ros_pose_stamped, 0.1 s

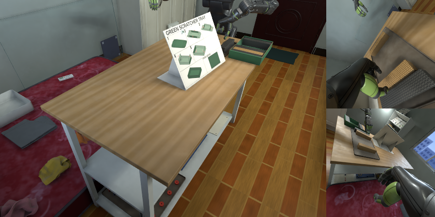R 378 -398 926, 10 13 -99, 69 70 16, 36, tips 15 21 124, 21 72 125, 4 72 125, -12 73 122, -27 74 109. L 555 221 865, 31 -3 -95, 7 100 -1, 27, tips 15 -17 125, 15 -76 125, 7 -43 74, -10 -41 66, -22 -39 60. Base. Camera 1966 592 1384, -67 -39 -63, -50 87 0
right_pose: {position: {x: 0.3779, y: -0.3983, z: 0.9258}, orientation: {x: 0.376, y: 0.923, z: 0.080, w: 0.022}}
right_gripper: {position: 0.0360}
right_thumb: {thumb_x: 0.0146, thumb_y: 0.0211, thumb_z: 0.1241}
right_index: {index_x: 0.0211, index_y: 0.0723, index_z: 0.1254}
right_middle: {middle_x: 0.0043, middle_y: 0.0719, middle_z: 0.1252}
right_ring: {ring_x: -0.0122, ring_y: 0.0727, ring_z: 0.1218}
right_little: {little_x: -0.0272, little_y: 0.0744, little_z: 0.1093}
left_pose: {position: {x: 0.5551, y: 0.2213, z: 0.8648}, orientation: {x: 0.032, y: 0.987, z: -0.010, w: 0.158}}
left_gripper: {position: 0.0273}
left_thumb: {thumb_x: 0.0151, thumb_y: -0.0173, thumb_z: 0.1247}
left_index: {index_x: 0.0150, index_y: -0.0761, index_z: 0.1254}
left_middle: {middle_x: 0.0066, middle_y: -0.0432, middle_z: 0.0743}
left_ring: {ring_x: -0.0101, ring_y: -0.0406, ring_z: 0.0659}
left_little: {little_x: -0.0216, little_y: -0.0391, little_z: 0.0597}
base: {forward: 0.0000, left: 0.0000, turn_left: 0.000}

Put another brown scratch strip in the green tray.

right_pose: {position: {x: 0.3777, y: -0.3983, z: 0.9259}, orientation: {x: 0.376, y: 0.923, z: 0.080, w: 0.022}}
right_thumb: {thumb_x: 0.0147, thumb_y: 0.0202, thumb_z: 0.1241}
right_index: {index_x: 0.0212, index_y: 0.0725, index_z: 0.1253}
right_middle: {middle_x: 0.0040, middle_y: 0.0719, middle_z: 0.1250}
right_ring: {ring_x: -0.0123, ring_y: 0.0735, ring_z: 0.1218}
right_little: {little_x: -0.0274, little_y: 0.0741, little_z: 0.1093}
left_pose: {position: {x: 0.5549, y: 0.2184, z: 0.8637}, orientation: {x: 0.035, y: 0.987, z: -0.010, w: 0.157}}
left_gripper: {position: 0.0276}
left_thumb: {thumb_x: 0.0156, thumb_y: -0.0171, thumb_z: 0.1250}
left_middle: {middle_x: 0.0066, middle_y: -0.0436, middle_z: 0.0738}
left_ring: {ring_x: -0.0101, ring_y: -0.0407, ring_z: 0.0658}
left_little: {little_x: -0.0212, little_y: -0.0392, little_z: 0.0592}
base: {forward: 0.0000, left: -0.0001, turn_left: 0.000}
